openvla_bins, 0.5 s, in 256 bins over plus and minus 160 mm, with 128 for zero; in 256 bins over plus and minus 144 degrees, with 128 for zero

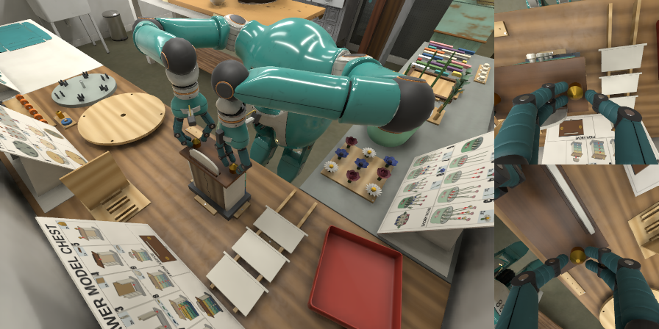R -148 -75 663, -1 66 75, -95 22 -21, 24, tips 0 -21 145, 12 20 146, -12 21 147. L -34 0 599, -1 66 75, 64 58 -50, 25, tips 0 21 146, 12 -21 147, -12 -20 147. Base. Camera 668, 1 -65 -76

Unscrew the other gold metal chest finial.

128 119 115 127 166 171 50 128 128 128 128 128 128 128 128 128 126 117 116 127 165 171 50 128 128 128 128 128 128 128 128 128 128 128 128
